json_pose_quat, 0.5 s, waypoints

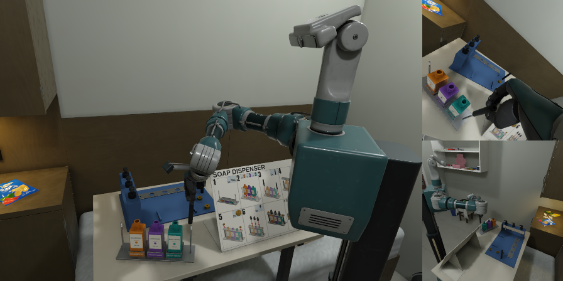R 410 -83 238, 0 -1 -100, 55 -84 1, 5, tips 15 34 124, 23 52 125, 6 56 125, -10 43 56, -22 42 51. Base. Camera 137 634 741, 27 -90 -36, -95 -30 5
{"arm": {"position": [0.410, -0.083, 0.238], "rotation": [0.004, 0.958, 0.285, -0.001], "gripper": 0.005, "thumb": [0.015, 0.034, 0.124], "index": [0.023, 0.052, 0.125], "middle": [0.006, 0.056, 0.125], "ring": [-0.010, 0.043, 0.056], "little": [-0.022, 0.042, 0.051]}, "base": [0.000, 0.000, 0.000]}

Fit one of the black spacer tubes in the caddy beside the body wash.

{"arm": {"position": [0.407, -0.080, 0.234], "rotation": [0.001, 0.958, 0.285, -0.003], "gripper": 0.000, "thumb": [0.013, 0.049, 0.119], "index": [0.022, 0.048, 0.123], "middle": [0.005, 0.045, 0.119]}}
